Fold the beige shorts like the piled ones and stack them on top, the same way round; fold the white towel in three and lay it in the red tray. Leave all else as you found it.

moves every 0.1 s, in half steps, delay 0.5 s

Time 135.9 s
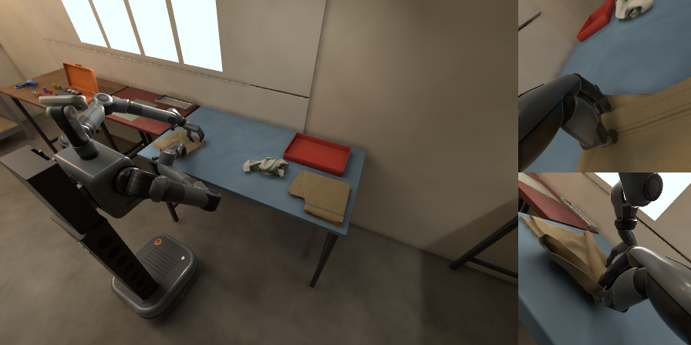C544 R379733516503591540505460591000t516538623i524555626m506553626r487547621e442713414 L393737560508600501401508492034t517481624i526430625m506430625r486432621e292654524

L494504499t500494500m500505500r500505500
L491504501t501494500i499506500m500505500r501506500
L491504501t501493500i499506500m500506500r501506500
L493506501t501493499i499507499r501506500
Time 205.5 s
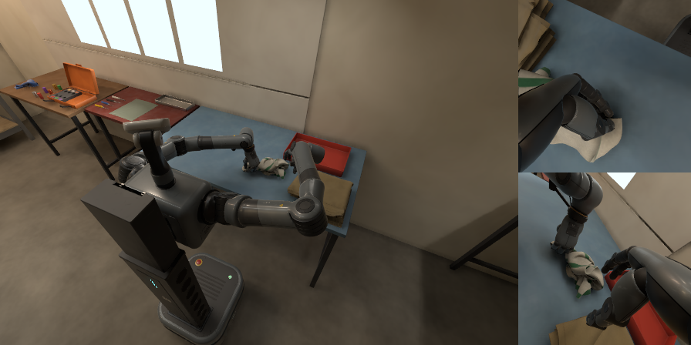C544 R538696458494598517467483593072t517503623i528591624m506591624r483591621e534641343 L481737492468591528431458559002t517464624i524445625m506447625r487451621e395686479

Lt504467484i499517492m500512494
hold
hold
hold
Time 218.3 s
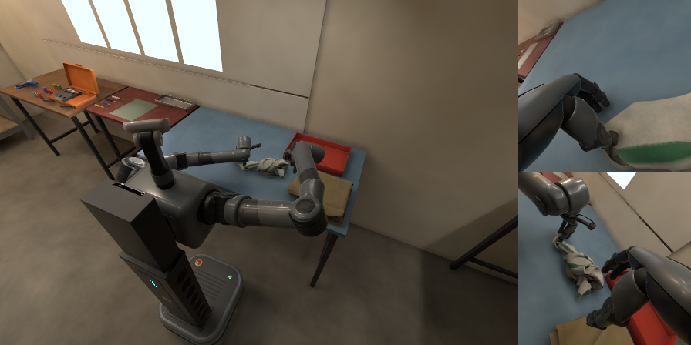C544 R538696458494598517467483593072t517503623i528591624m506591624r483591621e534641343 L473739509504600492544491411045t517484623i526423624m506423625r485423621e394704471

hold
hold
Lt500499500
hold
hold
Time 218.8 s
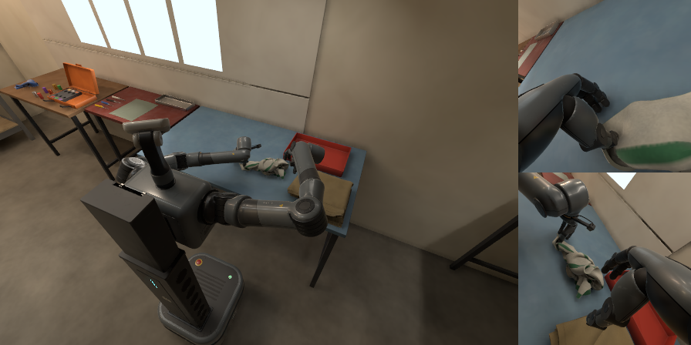C544 R538696457494598517467482593072t517503623i528591624m506591624r483591621e534641343 L473739509504600492544491411045t517484623i526423624m506423624r485423621e394705470

L500510500t500498501i500500501
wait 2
Lt500498500
hold
Lt500495499i500504500m500503500r500503500
L498510499501500503500t500493499i499506499m500505500r500505500
L499508497503500503500m500505500r500505500
L501508498503500503500i499506500m500505500r500505500
L500506500505500504500t500496500i500504500m500505500r500505500
L498506499t501496500i500504500m500505500r500505500
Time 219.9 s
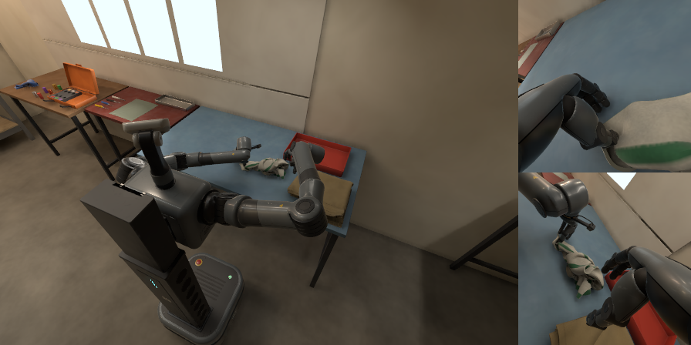C544 R538696457494598517467482593072t517503623i528591624m506591624r483591621e534641343 L473739509504600493545492411045t517484624i526423625m506423625r485423621e394705470

L499508497t501496500i500505500m500505500r500505500
L501508498t500495500i500505500m500505500r500505500
L501508498t500495500i500505500m500505500r500505500
L500508496t500495500i500505500m500505500r500505500
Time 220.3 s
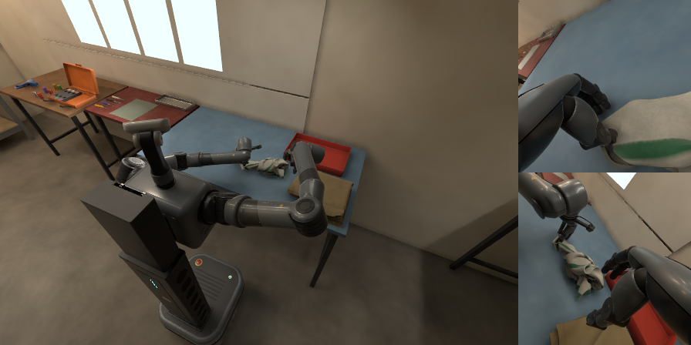C544 R538696457494598517467482593072t517503623i528591624m506591624r483591621e534641343 L473739509503600495545494411035t516480623i526429624m506428625r485428621e394705470

L500506496t501495500i500505500m500505500r500506500
L499508497t501495500i500505500m500505500r500506500
L501508498t500495500i499505500m500505500r501506500
L502508496t500494500i499506500m500505500r501506500
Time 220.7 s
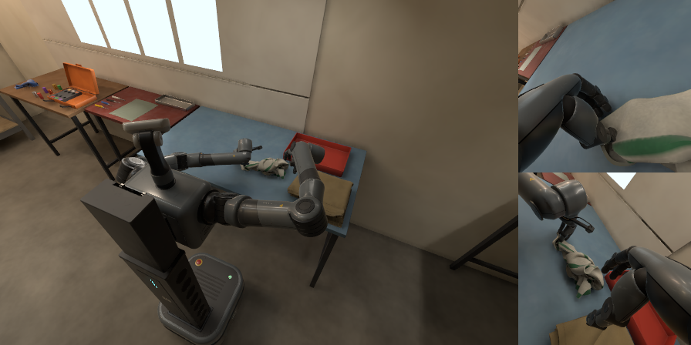C544 R538696457494598517467482593072t517503623i528591624m506591624r483591621e534641343 L473739508502600496545495411027t516478624i525434625m506434625r486434621e395705470

L500508496t500494500i499506500m500505500r501506500
L500508496t501494500i499506500m500505500r501506500
L499508497t500493500i499507499m500506500r501506500
L501508498t500493500i499507499m500506500
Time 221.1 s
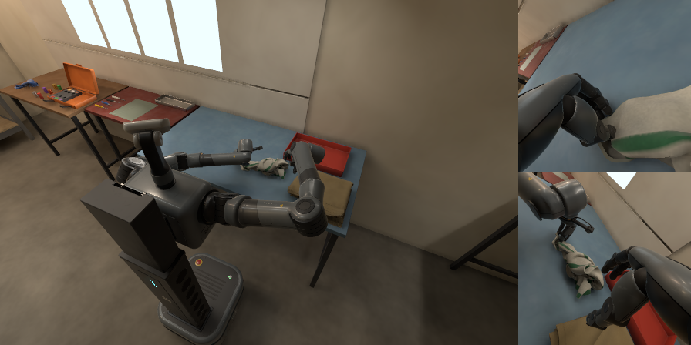C544 R538696457494598517467482593072t517503623i528591624m506591624r483591621e534641343 L474739507502600496545496411017t517474624i525440625m506440625r486441621e395705470

L502508496m500505500
L500508496t502486496i499508497m500504498
L500508496t503474490i499515493m500508495
L502508496t504466485i498519491m500511494
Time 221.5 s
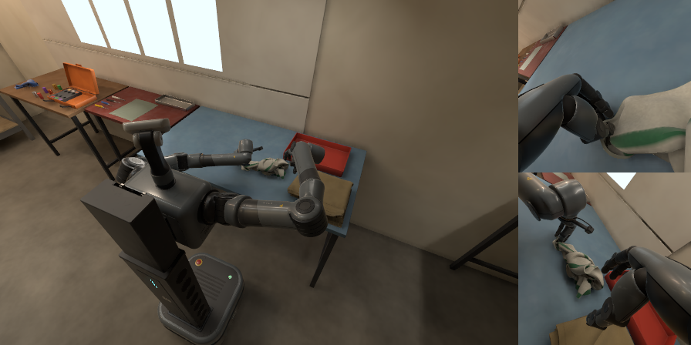C544 R538696457494598517467482593072t517503623i528591624m506591624r483591621e534641343 L474739506502600496545496411006t516469624i524446625m506446625r487448621e396705469

hold
hold
hold
hold
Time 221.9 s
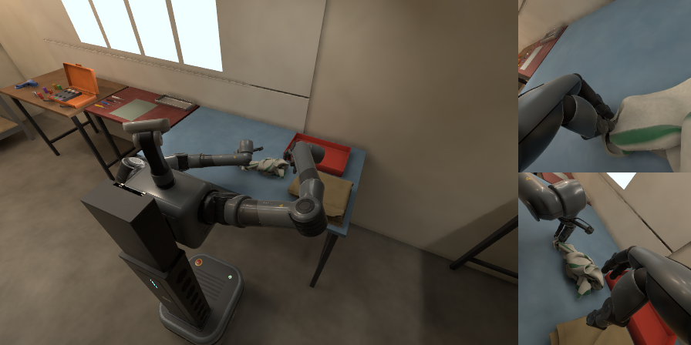C544 R538696458494598517467482593072t517503623i528591624m506591624r483591621e534641343 L474739505502600496545496411000t517466625i524450625m506450626r487452621e396705469

hold
hold
hold
hold
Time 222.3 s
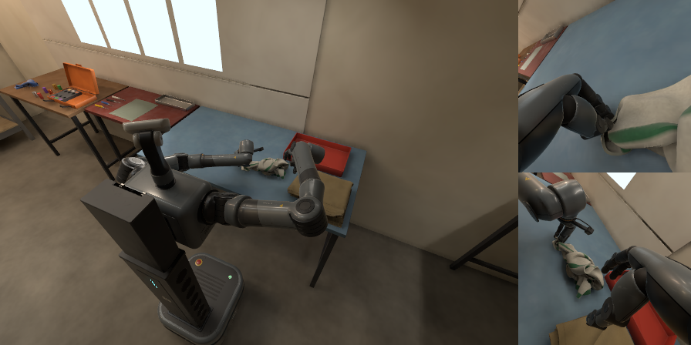C544 R538696457494598517467482593072t517503623i528591624m506591624r483591621e534641343 L475739505502600496545496411000t516463624i524452624m506450625r487452621e396705469

L500494500502502501500
L501486498502506501500
L501472498502510501500
L503460499504510502500
L503454499504510502500e500474515
L503454499504510502500e495464522
L504456500504512502500e493466521
L504458500502514501500
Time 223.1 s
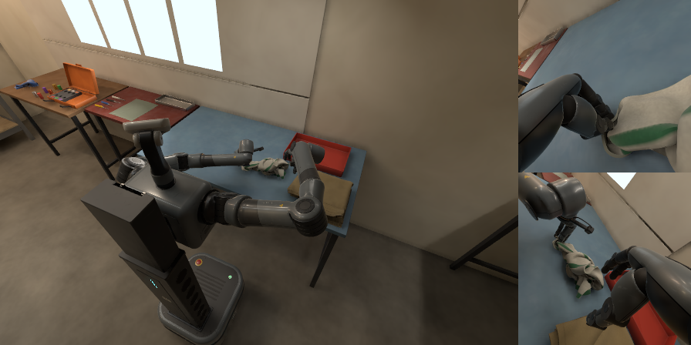C544 R538696458494598517467483593072t517503623i528591624m506591624r483591621e534641343 L475738505501600497543497410000t515463624i524452624m506450625r487452621e396705469

L504460502502518501500
L502462501504522500500
L502462501504524500500
L504460502504524500500
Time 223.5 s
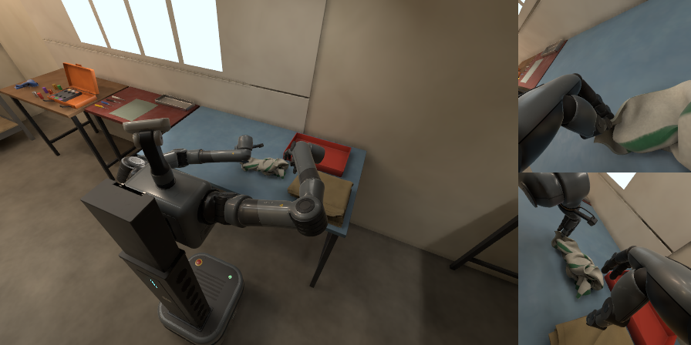C544 R538696458494598517467483593072t517503623i528591624m506591624r483591621e534640343 L476728505500600500536500407000t514461623i524452624m506450626r487452621e395699473

L505458504504524500500
L503458503502524501500
L503456503503522499500
L503454503504522500500e486474513
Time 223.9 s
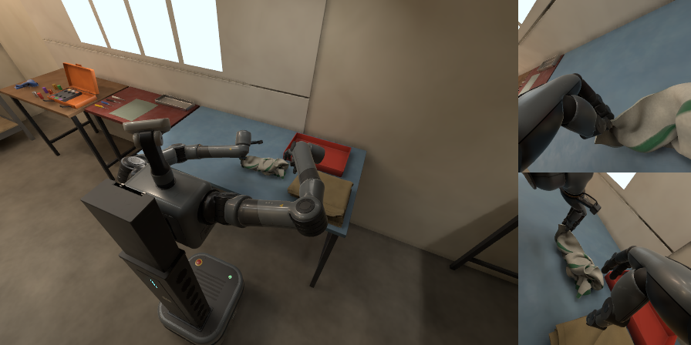C544 R538696458494598517467483593072t517503623i528591624m506591624r483591621e534641343 L476719505500600502522502403000t514461623i524452624m506450626r487452621e393695476

L502454505504522500500
L503456503504522500500
L503464503503518499500
L504474502502512501500
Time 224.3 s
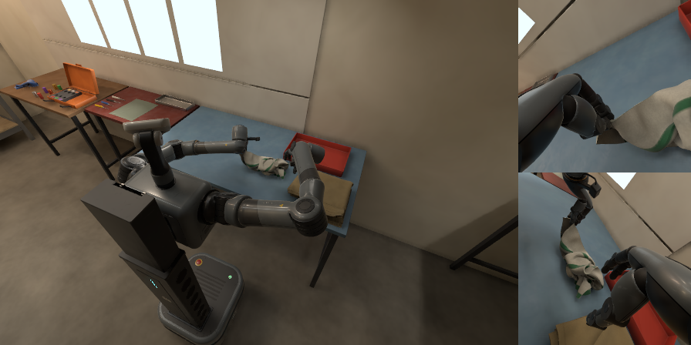C544 R538696458494598517467483593072t517503623i528591624m506591624r483591621e534641343 L477710505500600505504505400000t514461623i524452624m506450626r487452621e391691478

L502486501
hold
hold
hold
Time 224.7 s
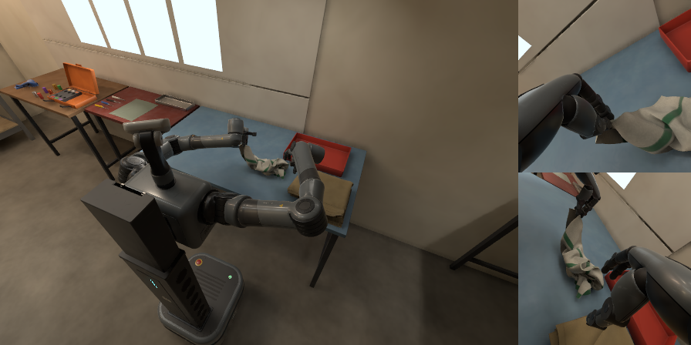C544 R538696458494598517467483593072t517503623i528591624m506591624r483591621e534641343 L478700506501600508487508401000t514461623i523453624m506450626r487452621e388686481

hold
R500496500 L500496500
R500488500e500488500 L500488500e497486501
R500476500e500474500 L500476500e497474501
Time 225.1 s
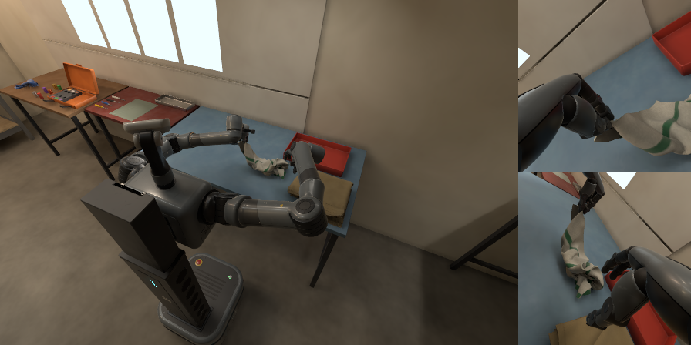C544 R538696458494598517467483593072t517503623i528591624m506591624r483591621e534641343 L478697507501600509482509402000t514461623i523453624m506450626r487452621e388684481

R498468499e502466501 L498468499e498466499
R498462499e502460501 L498460499e500462500
R500452500e500456500 L500452500e500456500
R501446498e498456499 L500446500e502452501
R500450500e498458499 L500452500e502456501
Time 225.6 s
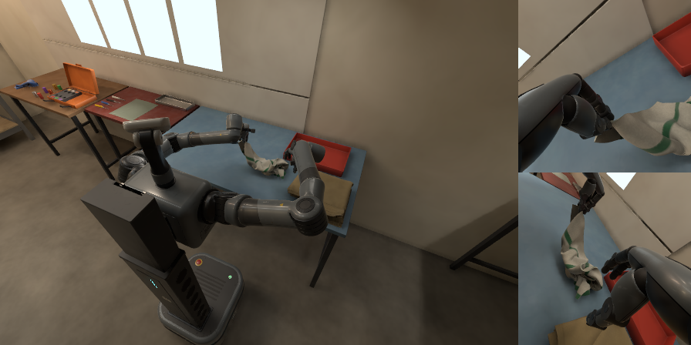C544 R538694458494598517467483593072t517503623i528591624m506591624r483591621e534640343 L479695507501600509482509402000t514461623i523453624m506450626r487452621e388683481

R498458499e500460500 L500458500e500460500
R500460500e500460500 L500460500e500460500
R500462500e502460501 L500462500e498460499
R500460500e500458500 L498458499e500458500
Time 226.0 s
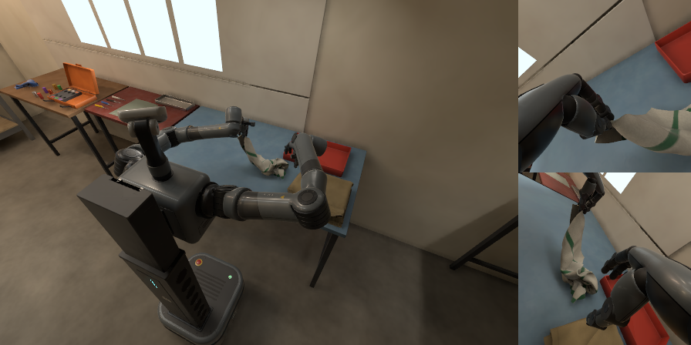C544 R538685458494598517467482593072t517503623i528591624m506591624r483591621e534631343 L478685507501600509482509402000t514461623i523453624m506450626r487452621e388674481

R497456501e499458502 L499458497e500458500
R499462497e500460500 L500460500e500460500
R500460500e500460500 L500460500e500460500
R500458500e500460500 L500458500e500460500
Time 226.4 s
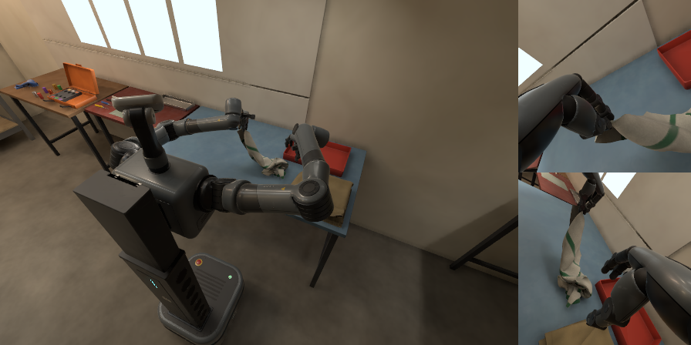C544 R538675458494598517467483593072t517503623i528591624m506591624r483591621e534622342 L478676507501600509482509402000t514461623i523453624m506450626r487452621e388665481

R500462500e500460500 L500460500e500460500
R500458500e500460500 L500460500e500460500
R498460499e500460500 L498458499e500460500
R498460499e500460500 L498460499e500460500
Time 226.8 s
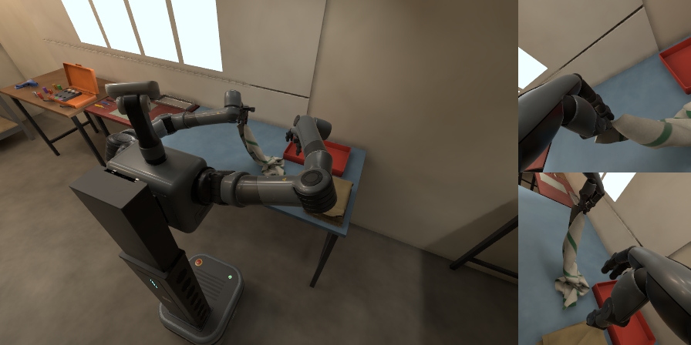C544 R538666458494598517467483593072t517503623i528591624m506591624r483591621e534613342 L478667507501600509482509402000t514461623i523453624m506450626r487452621e388656481

R500462500e500460500 L500462500e498460499
R500458500e500460500 L500458500e500458500
R500460500e500460500 L500458500e500460500
R500460500e500460500 L500460500e500460500
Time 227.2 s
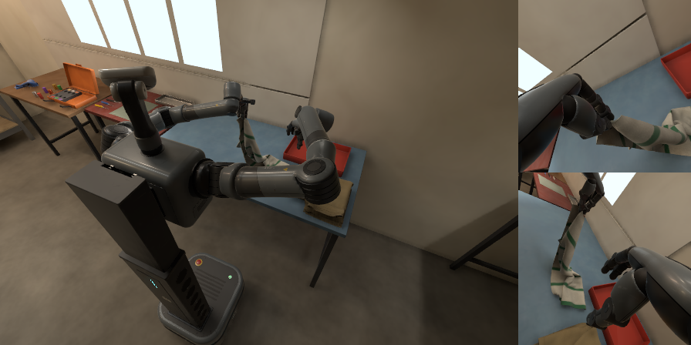C544 R538657458494598517467483593072t517503623i528591624m506591624r483591621e534604342 L478658507501600509482509402000t514461623i523453624m506450626r487452621e388647481

R500460500e500460500 L500460500e500460500
R498464499e500460500 L498464499e498462499
R498474499e502462501 L498474499e496468498
R500484500e502476501 L500484500e496480498
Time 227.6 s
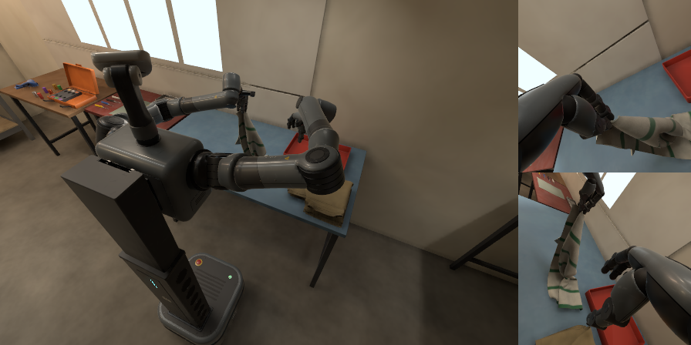C544 R538648458494598517467482593072t517503623i528591624m506591624r483591621e534595342 L478649507501600509482509402000t514461623i523453624m506450626r487452621e388638481

hold
R500498500
hold
hold
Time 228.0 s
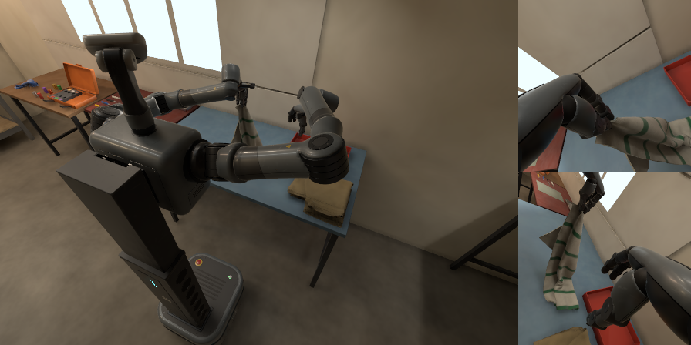C544 R538640458494598517467483593072t517503623i528591624m506591624r483591621e534586342 L478641507501600509482509402000t514461623i523453624m506450626r487452621e388629481

hold
hold
L495490502500504500500
L489478504503508499500
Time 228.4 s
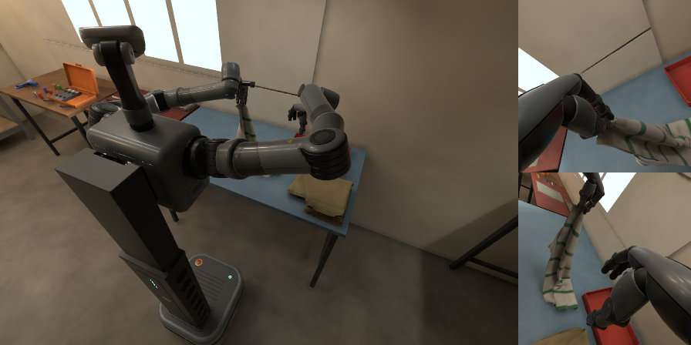C544 R538639458494598517467483593072t517503623i528591624m506591624r483591621e534583343 L479640507501600509482509402000t514461623i523453624m506450626r487452621e387627481

L484468506503510499500
L480460507503512499500
L477456508505514498500
L477456508505514498500
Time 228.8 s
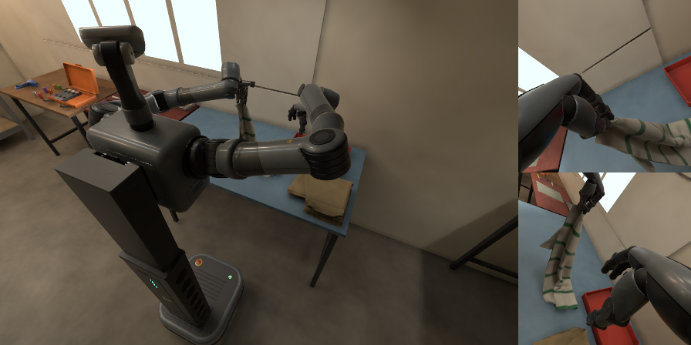C544 R538639458494598517467482593072t517503623i528591624m506591624r483591621e534583343 L478639507501600509482509402000t514461623i523453624m506450626r487452621e388627481

L478456510503514497500
L478456510503514499500
L479456508504514500500
L480458507505512498500e478480506
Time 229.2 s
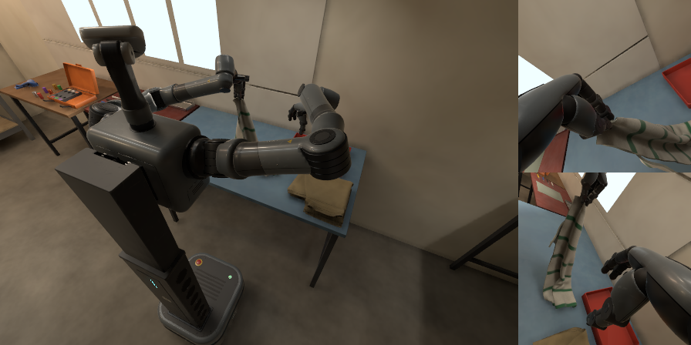C544 R538639458494598517467482593072t517503623i528591624m506591624r483591621e534583343 L475632508503599511474511404000t514461623i523453624m506450626r487452621e384625482

L482466507503510499500
L487476505503508499500
L495486502
hold
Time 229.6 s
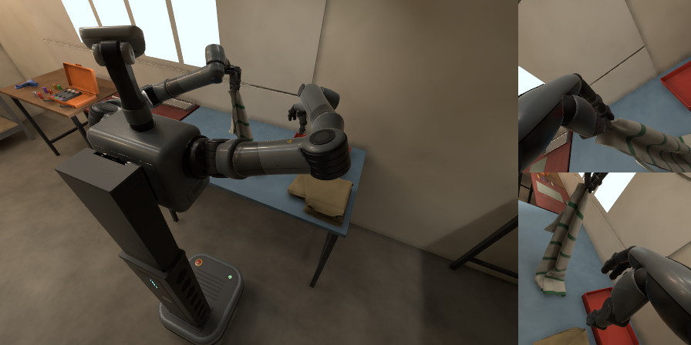C544 R538639458494598517467482593072t517503623i528591624m506591624r483591621e534583343 L470622511506599514464515408000t514461623i523453624m506450626r487452621e378622484

hold
hold
hold
hold
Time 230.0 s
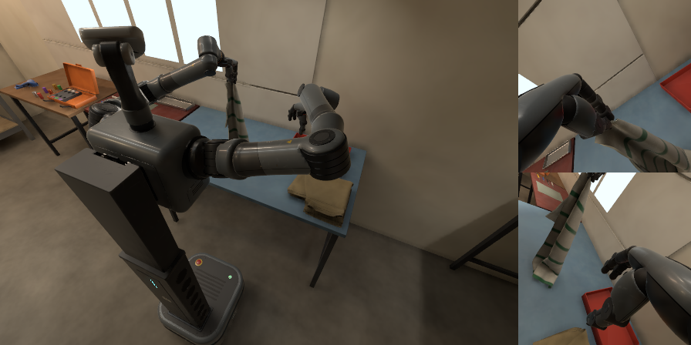C544 R538638458494598517467482593072t517503623i528591624m506591624r483591621e534583342 L467616512508598516458518411000t513461623i523453624m506450626r487452621e374620485

hold
hold
hold
hold
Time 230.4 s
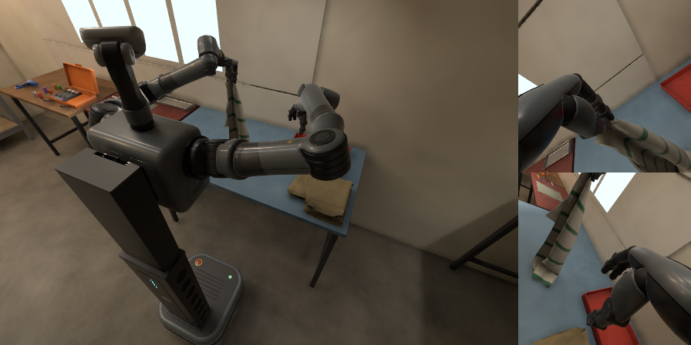C544 R538639458494598517467482593072t517503623i528591624m506591624r483591621e534583342 L467616512508598516458517411000t513461623i523453624m506450626r487452621e374619485

hold
hold
hold
hold
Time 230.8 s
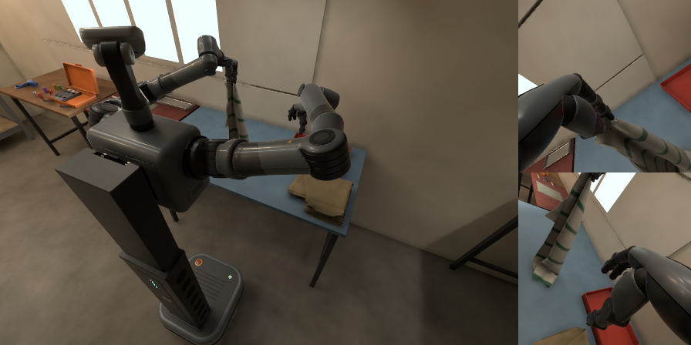C544 R538639458494598517467483593072t517503623i528591624m506591624r483591621e534583342 L467616512508598516458517411000t513461623i523453624m506450626r487452621e374619485

hold
hold
hold
hold
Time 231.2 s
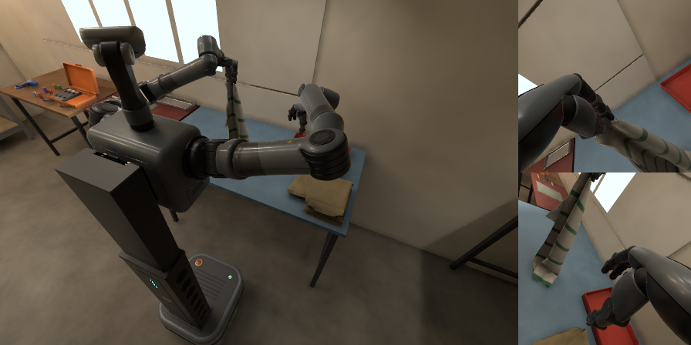C544 R538639458494598517467483593072t517503623i528591624m506591624r483591621e534583342 L467616512508598516458517411000t513461623i523453624m506450626r487452621e374619485

hold
hold
hold
hold
